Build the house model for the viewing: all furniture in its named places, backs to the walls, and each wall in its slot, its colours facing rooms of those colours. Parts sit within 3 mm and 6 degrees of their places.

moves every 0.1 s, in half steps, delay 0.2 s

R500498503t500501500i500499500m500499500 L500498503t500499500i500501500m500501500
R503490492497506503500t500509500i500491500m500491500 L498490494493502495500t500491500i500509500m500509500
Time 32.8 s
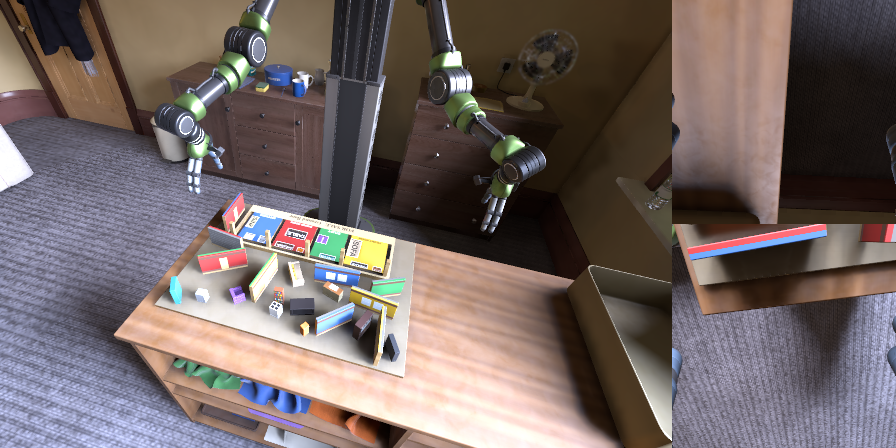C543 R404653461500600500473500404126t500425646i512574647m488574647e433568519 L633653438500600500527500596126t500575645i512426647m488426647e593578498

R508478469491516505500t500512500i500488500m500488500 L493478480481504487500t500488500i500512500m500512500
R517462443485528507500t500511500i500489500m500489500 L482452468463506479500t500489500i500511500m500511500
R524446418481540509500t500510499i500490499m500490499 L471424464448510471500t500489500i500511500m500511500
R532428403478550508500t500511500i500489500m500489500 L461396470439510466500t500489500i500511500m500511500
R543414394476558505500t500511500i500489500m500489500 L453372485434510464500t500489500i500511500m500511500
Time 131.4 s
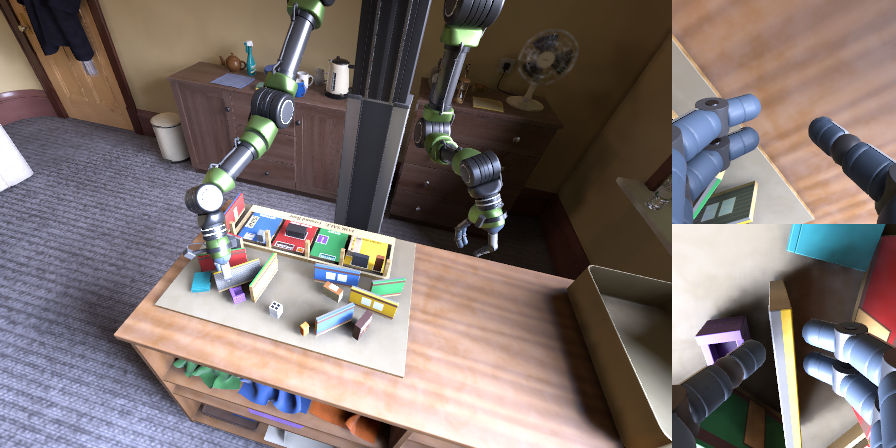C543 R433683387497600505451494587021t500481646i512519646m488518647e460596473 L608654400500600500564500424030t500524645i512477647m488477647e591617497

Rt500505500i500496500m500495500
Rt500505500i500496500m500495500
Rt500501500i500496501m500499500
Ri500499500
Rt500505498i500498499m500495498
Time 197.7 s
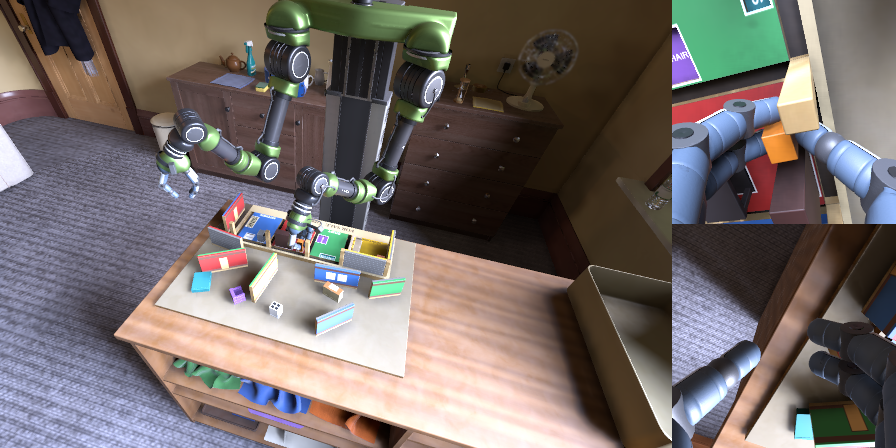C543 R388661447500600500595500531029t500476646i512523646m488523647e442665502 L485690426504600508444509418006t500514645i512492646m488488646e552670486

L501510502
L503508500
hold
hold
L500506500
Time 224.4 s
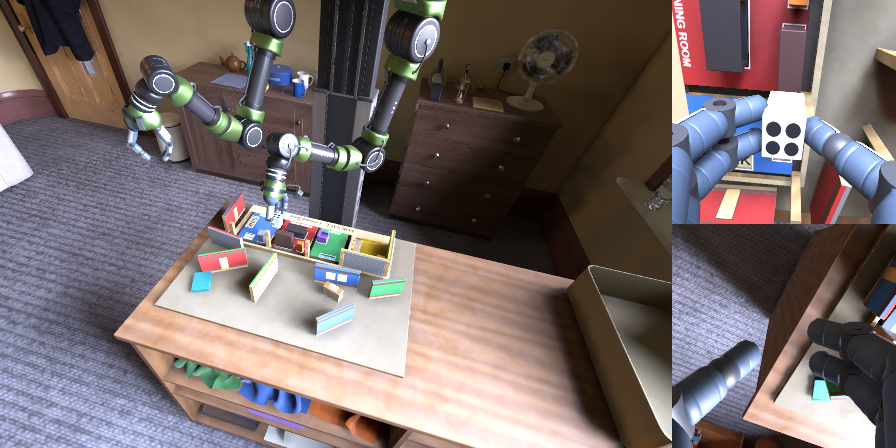C543 R371630451500600500595500531029t500476646i512523646m488523647e427634506 L462668433501600505473505404019t500518645i512482646m488483647e536639492

B501457500
B501468500
B501482500
hold
hold
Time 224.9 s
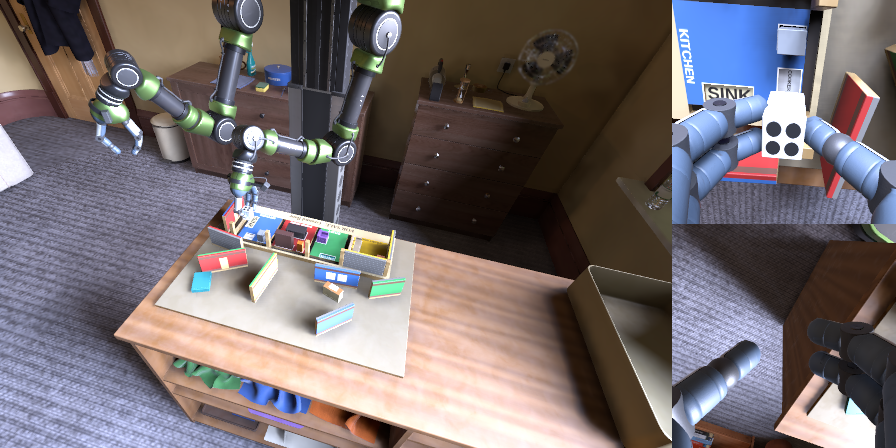C543 R348630457500600500595500531029t500476646i512523646m488523647e404634512 L439668439501600505473505404019t500519645i512482646m488483647e513639498

hold
hold
hold
L495498504500500500500
hold
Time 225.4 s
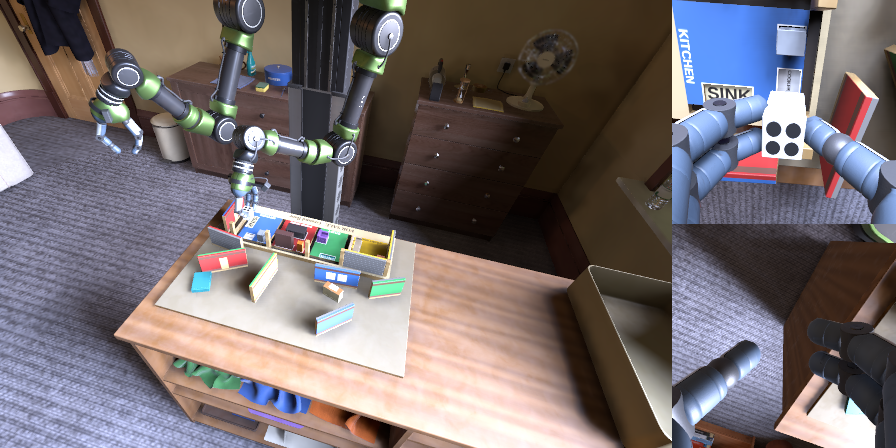C543 R349629457500600500595500531029t500476646i512523646m488523647e403634512 L440668439501600505473505404019t500519645i512482646m488483647e512639498

hold
hold
L504522502
L501548502
L498580501
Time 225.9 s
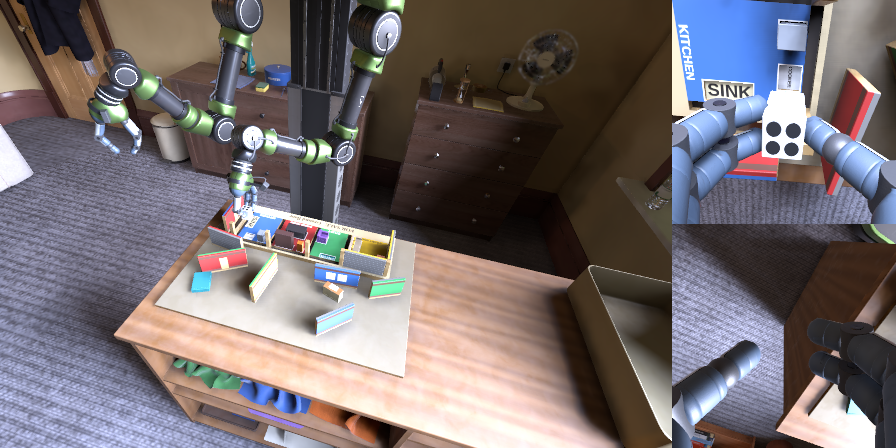C543 R348630457500600500595500531029t500476646i512523646m488523647e402634512 L439668439501600505473505404019t500519645i512482646m488483647e511639498

L498596501
L500592503m500510496
L503576503
L503548503
hold
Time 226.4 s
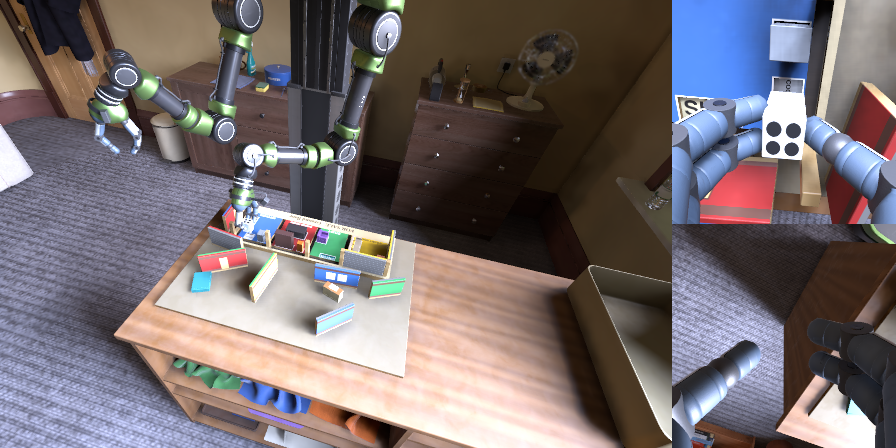C543 R348630457500600500595500531029t500476646i512523646m488523647e402634512 L439683439501600506473506404019t500519645i512482646m488483646e514639500

hold
hold
hold
L501502502
L500508500498502501500
L500510500
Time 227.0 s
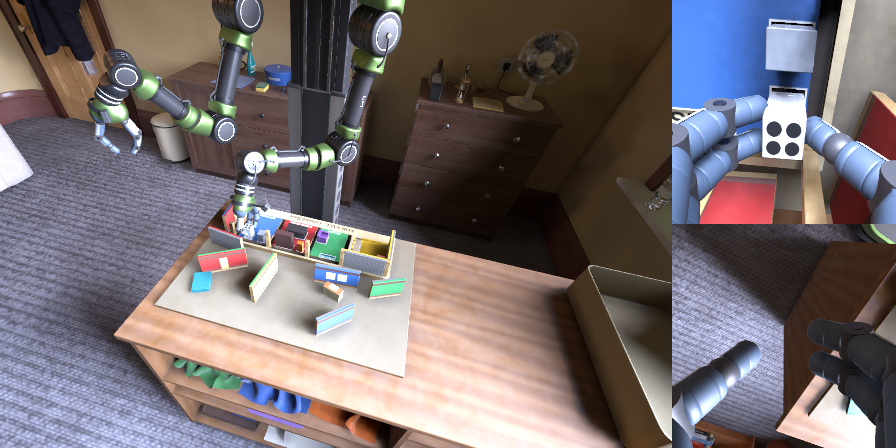C543 R348630457500600500595500531029t500476646i512523646m488523647e402634512 L439688439501600506473506404019t500519645i512482646m488483646e515640501

L501512502
L501510502
L501510502
L503506500
hold
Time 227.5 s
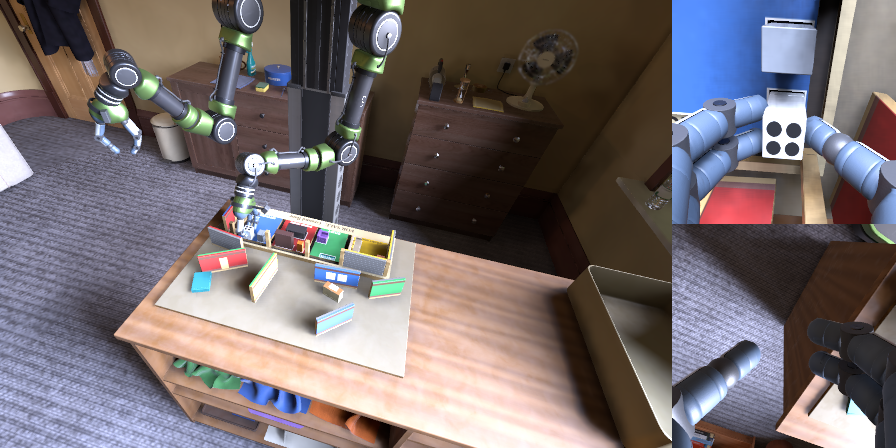C543 R348630457500600500595500531029t500476646i512523646m488523647e402634512 L438690439501600505473505404019t500519645i512482646m488483646e515640501

hold
hold
Lt500496499i500504499m500505499
Lt500499500i500501500m500501500
Lt500501500i500498500m500498500
Lt500503500i500497500m500497500
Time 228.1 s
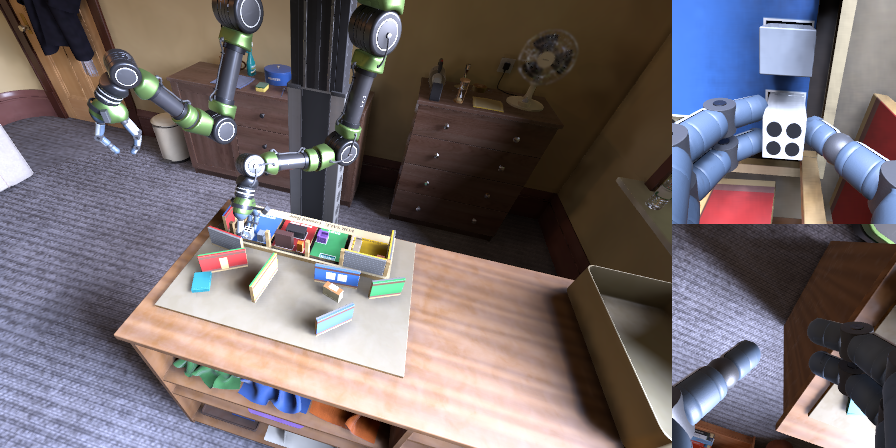C543 R348630457500600500595500531029t500476646i512523646m488523647e402634512 L438691439500600505473505404020t500519645i512482646m488483647e515640501

Lt500504500i500496500m500496500
L501500502
Lm500497500
Lt500502500i500498500m500498500
L501484502m500498500
L501460502
L515430493499494498500
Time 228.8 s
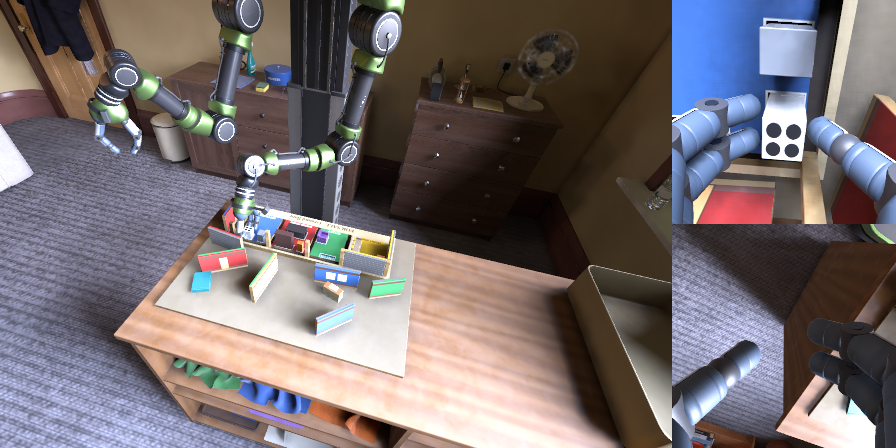C543 R348630457500600500595500531029t500476646i512523646m488523647e402634512 L438691439501600505473505404030t500524645i512477647m488477647e515640501

L537408476499482496500
L569408451498468491500t500508500i500492500m500492500
L600426429497454487500t500517500i500483500m500483500
L622450412497442484500t500518500i500482500m500482500
L636470403499434480500
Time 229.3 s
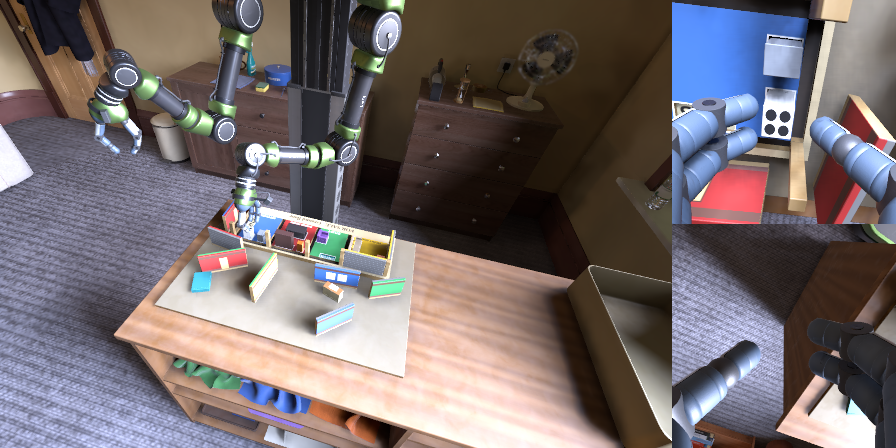C543 R348630457500600500595500531029t500476646i512523646m488523647e402634512 L443678436502600504480505402035t500526645i512475647m488475647e514639500

L640480399500430479500
L640486399503428479500i500498500
L640486396503428479500
L640488396506426479500
L642488395509428479500
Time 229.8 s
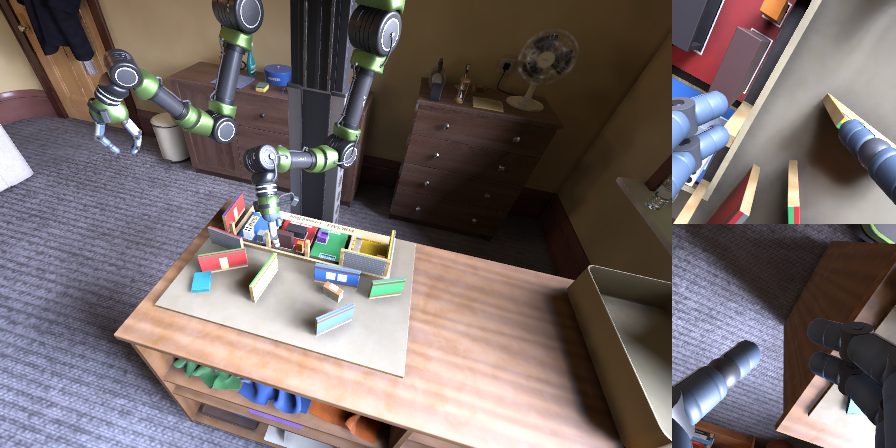C543 R348630457500600500595500531029t500476646i512523646m488523647e402634512 L468671417512599507524504403069t500544645i512457647m488457647e514638492

L643488396510428481500
L640494399511432482500
L634504404510438484500
L613518420508448488500
L583534441506462492500
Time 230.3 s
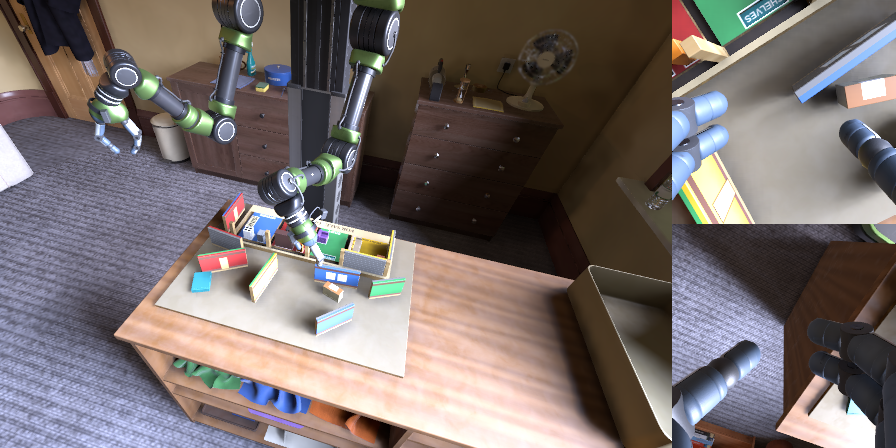C543 R348630457500600500595500531029t500476646i512523646m488523647e402634512 L496669396518596521568503427070t500544645i512457647m488457647e512632474

L551536467503476495500
L525526486
L510512496
hold
hold
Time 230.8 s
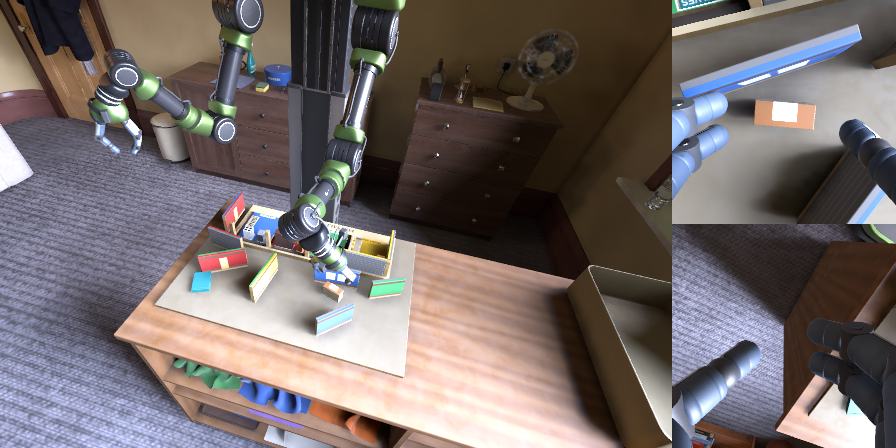C543 R348630457500600500595500531029t500476646i512523646m488523647e402634512 L512675384516594530585502447070t500544645i512457647m488457647e514624460

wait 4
L500498503
hold
hold
L500522503
L500546503501500502500
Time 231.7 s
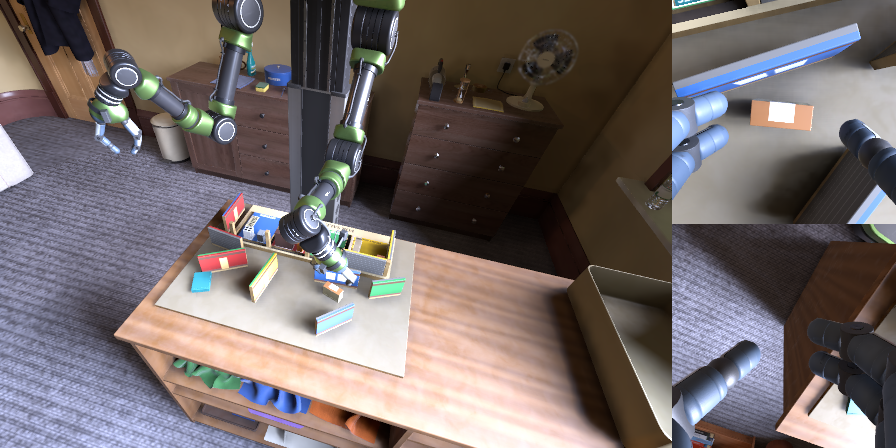C543 R348630457500600500595500531029t500476646i512523646m488523647e402634512 L513675384517594530585501448070t500544645i512457647m488457647e514624460

L500574503
L501586502
L501582502
L501566502
L503542503
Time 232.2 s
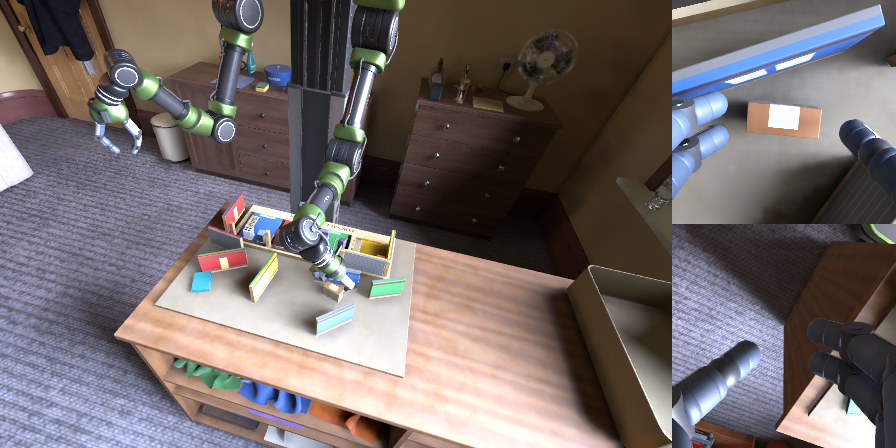C543 R348630457500600500595500531029t500476646i512523646m488523647e402634512 L512685384516594531585502448070t500544645i512457647m488457647e514624459

hold
hold
Lt500496500i500504500m500504500
Lt500488500i500512500m500512500
Lt500488500i500512500
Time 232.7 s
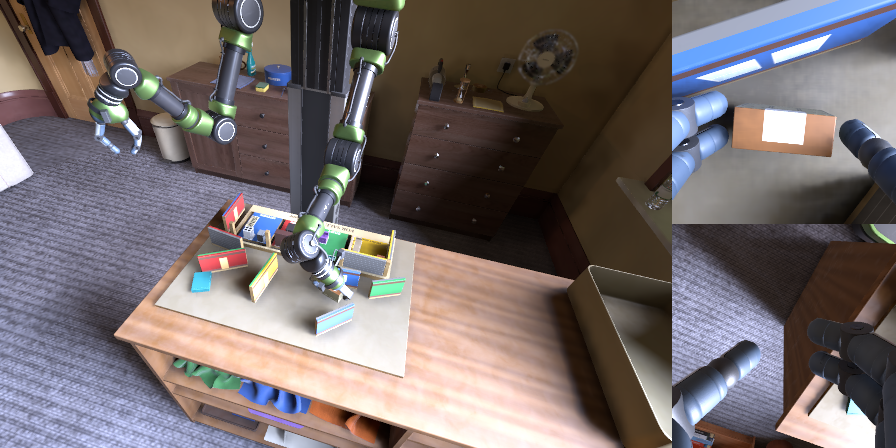C543 R348630457500600500595500531029t500476646i512523646m488523647e402634512 L512694384516594530585502448070t500544645i512457647m488457647e514623458

Lt500498500i500502500m500502500
Lt500496499i500502499m500502499
Lt500491498i500506498m500506498
L500496503t500489498i500508499m500508499
L500488503t500488498i500509499m500509499
L500476503i500509499
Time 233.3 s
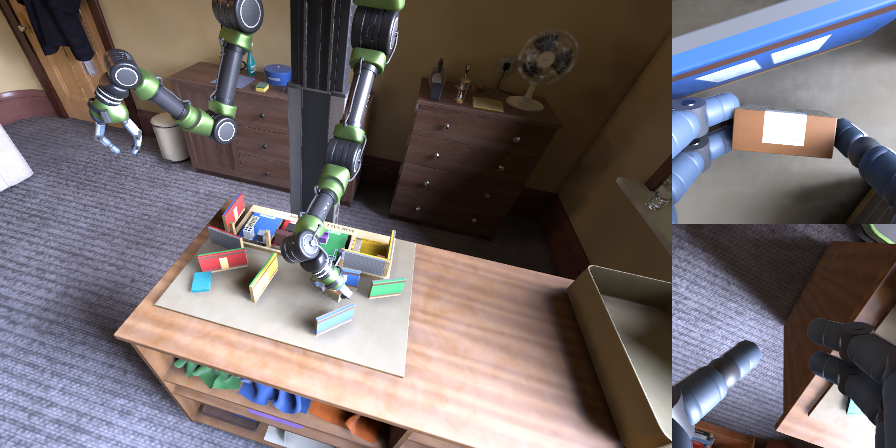C543 R348630457500600500595500531029t500476646i512523646m488523647e402634512 L513694384516594530585502448054t500536645i512465646m488465646e514623458

L501466502m500509499
L501460502
L501468502
L501480502
hold
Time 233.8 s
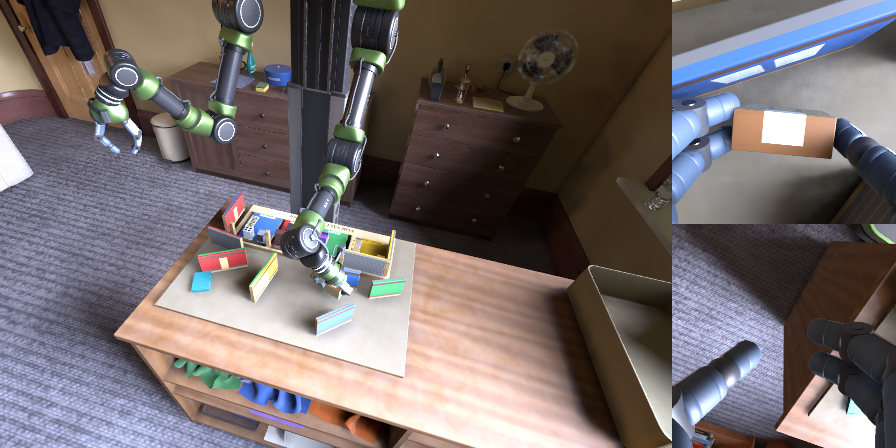C543 R348630457500600500595500531029t500476646i512523646m488523647e402634512 L512689385516594530585502447053t500535645i512465646m488465647e514624459

hold
hold
L501474502
L500448503
L497410505500502500500
L486390517500508500500
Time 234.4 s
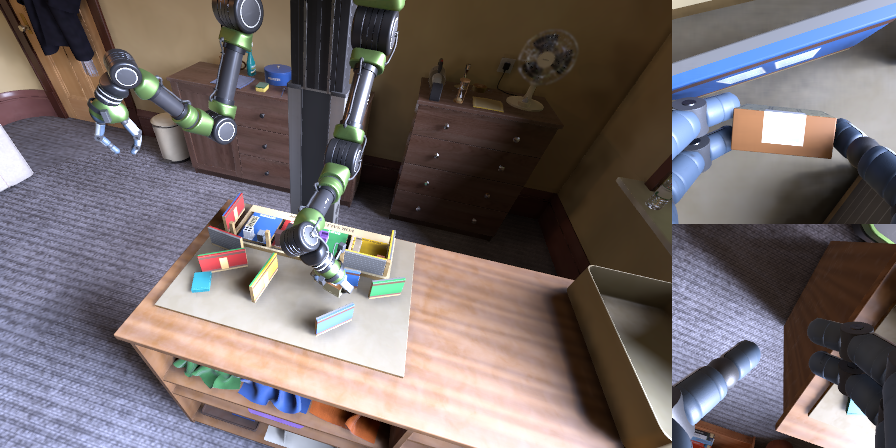C543 R348630457500600500595500531029t500476646i512523646m488523647e402634512 L512687385516594530585502448053t500535645i512465646m488465647e514624459

L459396544500520500500
L428420573501534502500
L402452598501544502500
L390478611503550500500
L386494615502552499500
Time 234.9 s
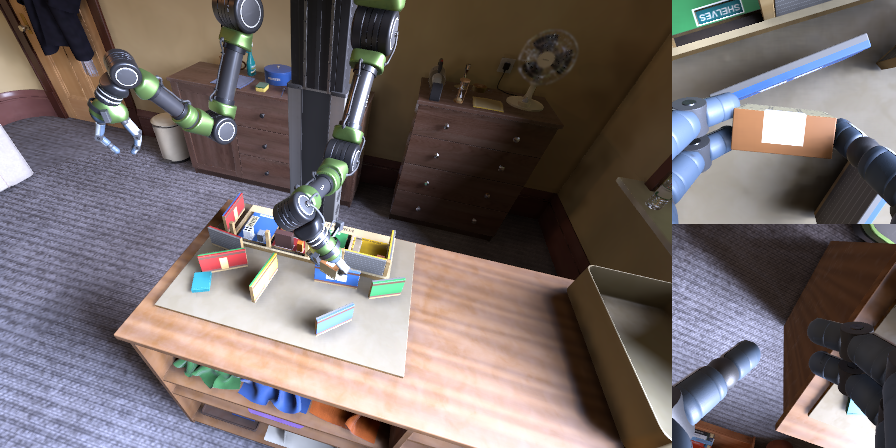C543 R348630457500600500595500531029t500476646i512523646m488523647e402634512 L507668389518594528580502440053t500535645i512465646m488465647e513627465

L386502615503554500500
L386504615501556502500
L386504615501556502500
L386504615501556502500
L386504615501556502500
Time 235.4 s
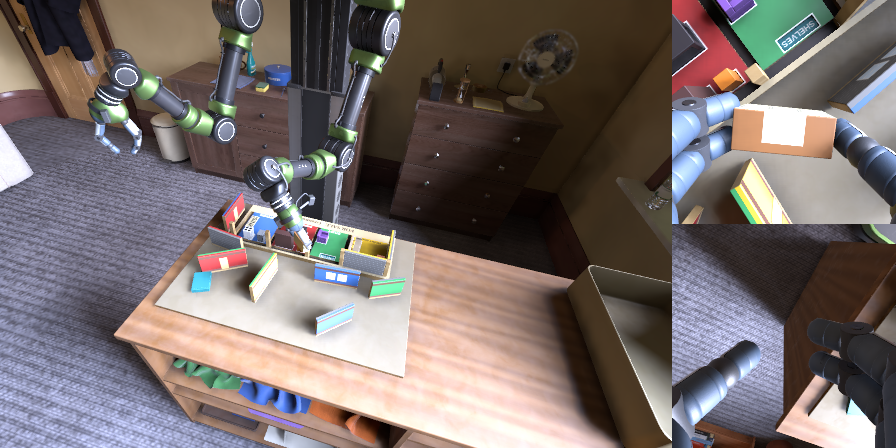C543 R348630457500600500595500531029t500476646i512523646m488523647e402634512 L487666409527594521557502418053t500535645i512465646m488465647e509634483

L387506617501556502500
L387506617501556502500
L387506617501556502500
L386510615501554502500
L390524611503552500500
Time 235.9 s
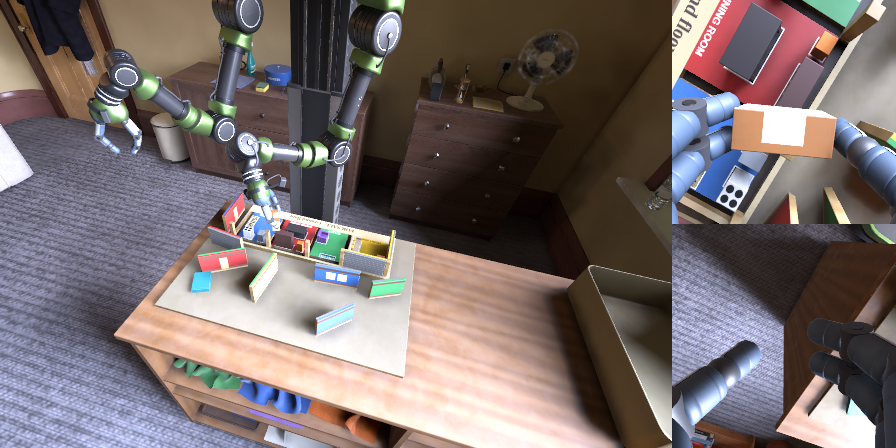C543 R348630457500600500595500531029t500476646i512523646m488523647e402634512 L461667434534594508517502401053t500535645i512465646m488465647e508637495

L399544604503546500500
L425572578501536502500
L453594549501522502500
L480594523
L494578508503504503500
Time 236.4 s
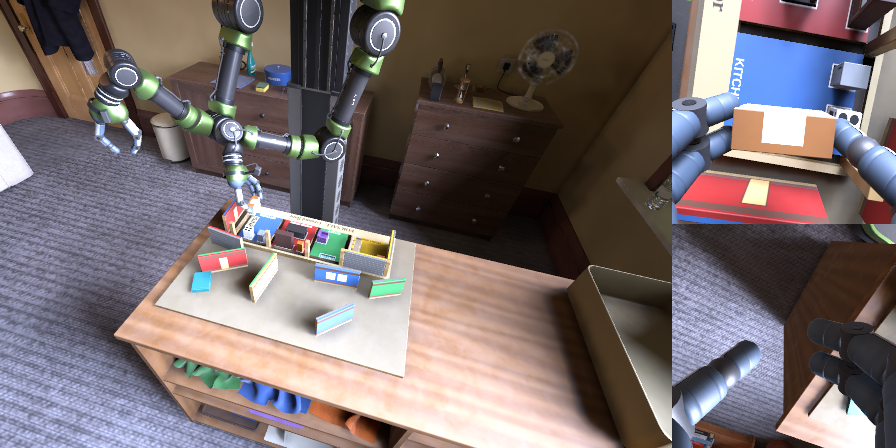C543 R348630457500600500595500531029t500476646i512523646m488523647e402634512 L440673455535594497482503402053t500535645i512465646m488465647e504637502

L500548503
hold
hold
hold
hold
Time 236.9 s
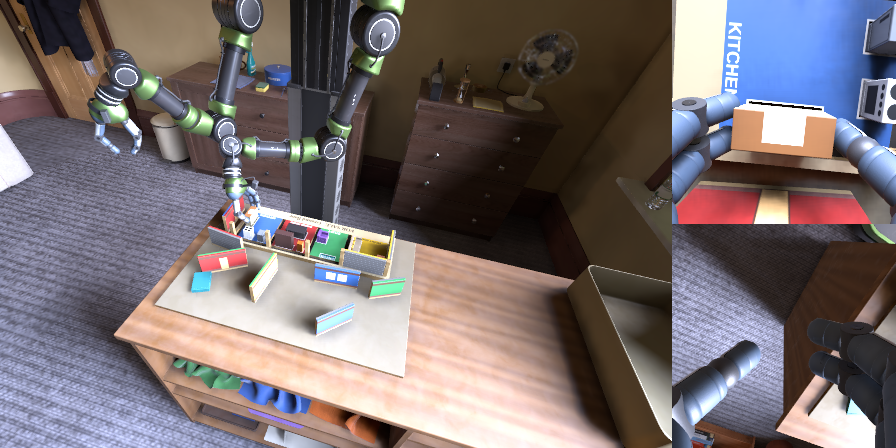C543 R348630457500600500595500531029t500476646i512523646m488523647e402634512 L437688458534594496477504403053t500535645i512465646m488465647e504637503

hold
hold
L504498502
hold
L504498502
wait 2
L503504500497500500500
L503508500
L501510502496500501500
L501510502497500500500
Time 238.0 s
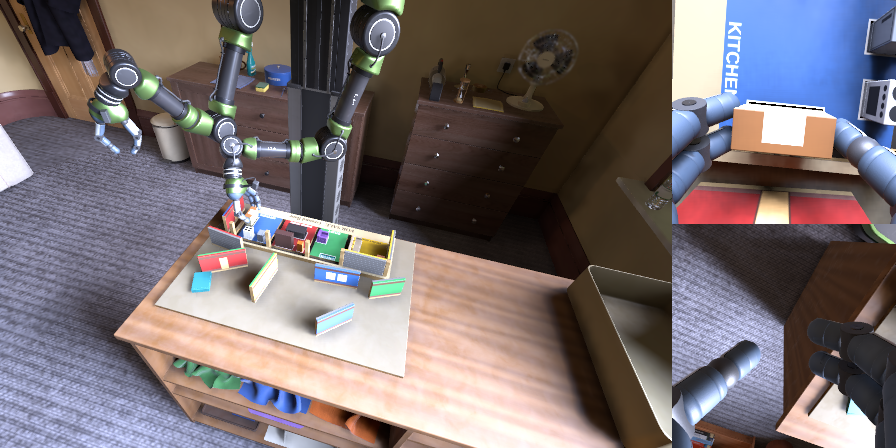C543 R348630457500600500595500531029t500476646i512523646m488523647e402634512 L437688458534594496477504403053t500535645i512465646m488465647e505638503

L501510502
L501512502
hold
hold
hold
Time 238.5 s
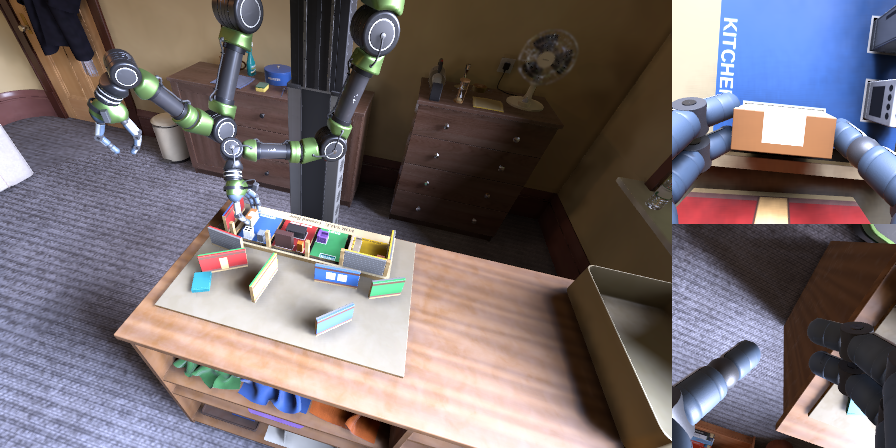C543 R348630457500600500595500531029t500476646i512523646m488523647e402634512 L437690458534594494477502403053t500535645i512465646m488465647e505638504

Lt500492499i500507499m500507499
Lt500497500i500502500m500502500
Lt500501500i500499500m500499500
Lt500502500i500498500m500498500
Lt500503500i500497500m500497500
Lt500504500i500496500m500496500
Lt500504500i500496500
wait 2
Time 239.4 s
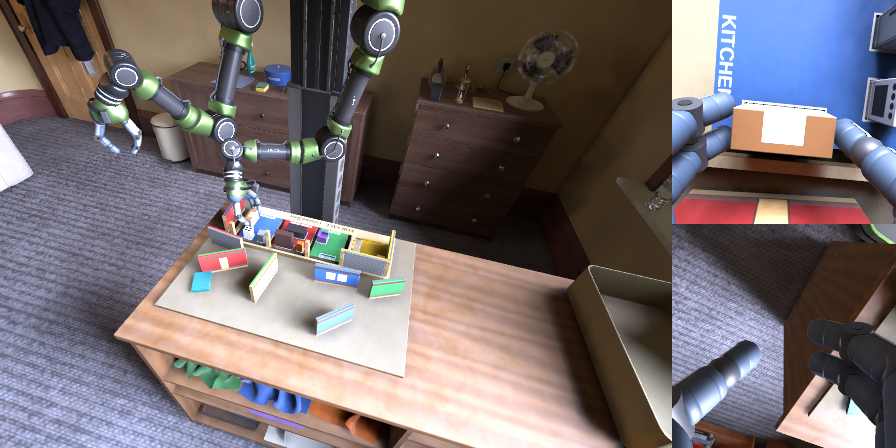C543 R348630457500600500595500531029t500476646i512523646m488523647e402634512 L437691458534594494477502403060t500539645i512462647m488462647e505638504

hold
L504496502
L504478502
L503454500t500496500i500504500m500504500
L502424496500502503500t500488500i500512500m500512500
L499402487501502504500i500512500m500512500
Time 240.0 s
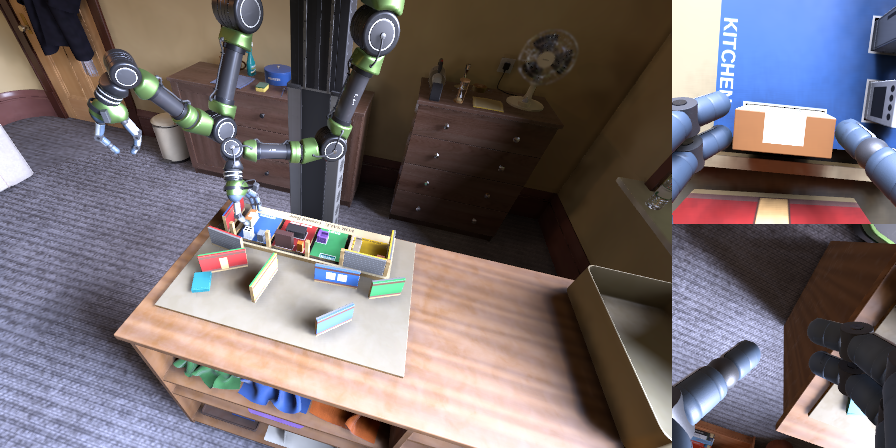C543 R348630457500600500595500531029t500476646i512523646m488523647e402634512 L437689458534594494477502403065t500541645i512459646m488460647e505638504

L496400456503504513500t500488500i500512500m500512500
L493414419508508522500t500489500i500512500m500512500
L490442384512510529500t500498500i500502500m500502500
L486466369515512535500t500494499i500505499m500505499
L486488369515512535500t500499500i500501500m500501500
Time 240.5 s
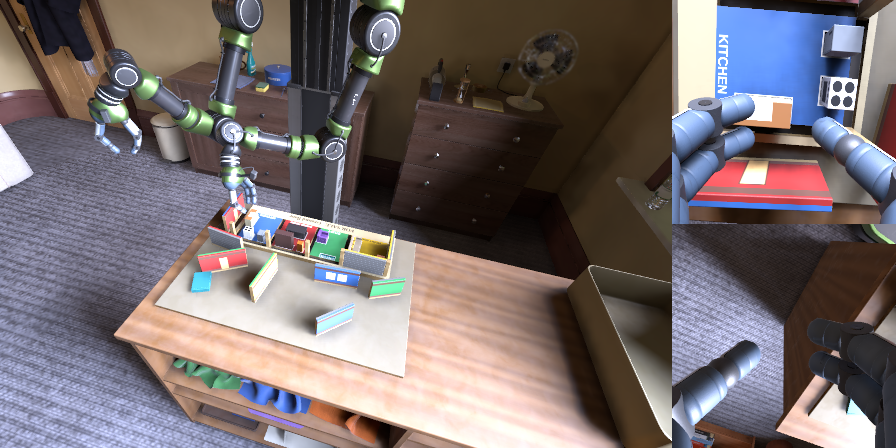C543 R348630457500600500595500531029t500476646i512523646m488523647e402634512 L436672450526596496474503403032t500525645i512475647m488476647e504637502

L487502379512510532500t500496499i500504499m500505499
L491514404510508526500t500499500i500502500m500503500
L495522433506506519500t500499500m500502500
L498518464503504513500t500495499i500504499m500504499
L500510484t500500501i500500501m500501500
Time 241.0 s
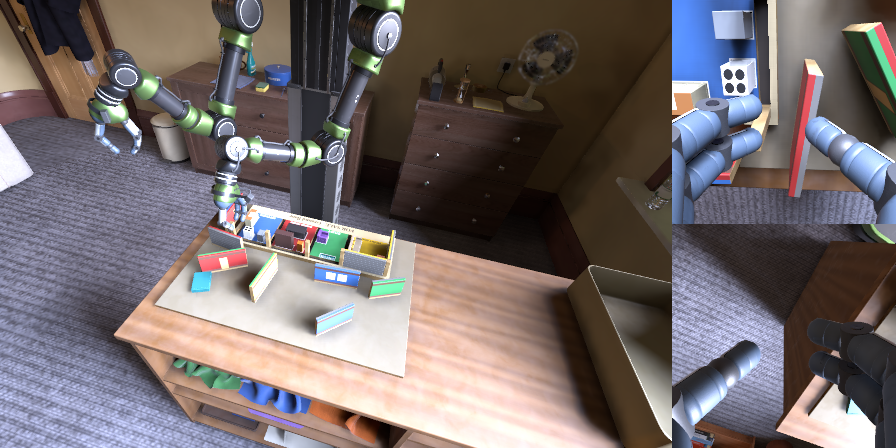C543 R348630457500600500595500531029t500476646i512523646m488523647e402634512 L432671426505600505466506406026t500522645i512478646m488480646e503635491

Lt500496499i500503499m500504499
Lt500501500i500500501m500500501
Lt500501501m500498501
hold
L501510502
L501530502
L501548502500500497500
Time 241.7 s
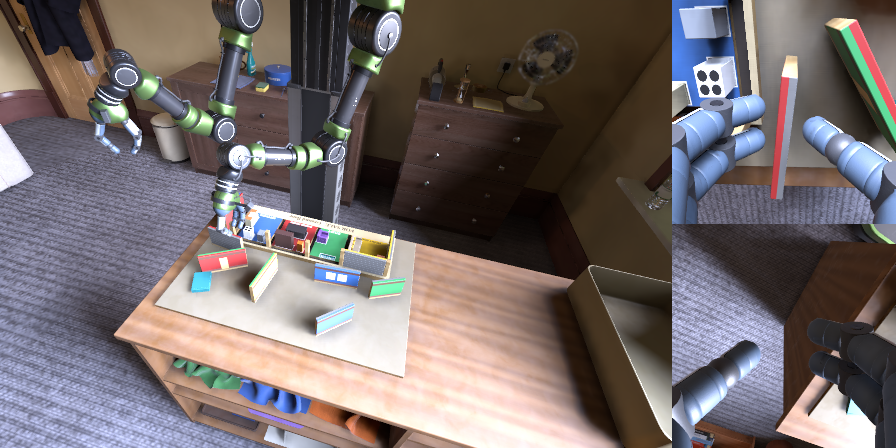C543 R348630457500600500595500531029t500476646i512523646m488523647e402634512 L432673423501600506465506407023t500521645i512480647m488481647e503635489

L501556502
L501548502
hold
hold
hold
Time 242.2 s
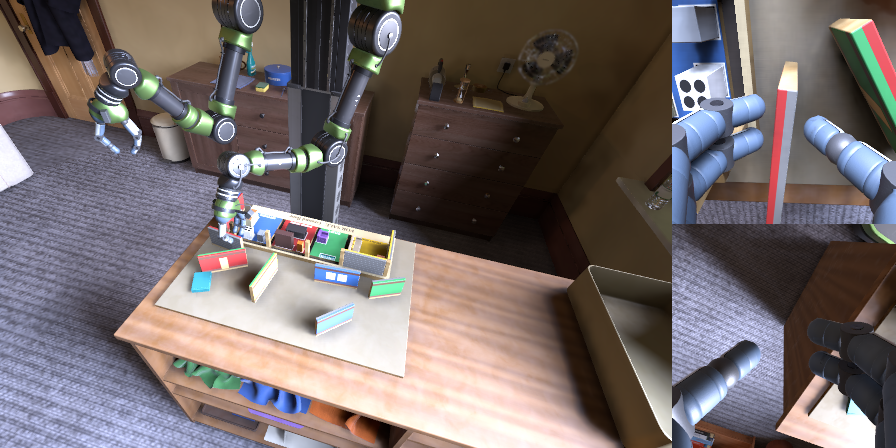C543 R348630457500600500595500531029t500476646i512523646m488523647e402634512 L431682423503600506465506407024t500521646i512480647m488480647e503635490

Lt500494500i500505500m500505500
hold
Lt500494500i500505500m500506500
Lt500494500i500505500m500506500
Lt500494500i500505500m500506500
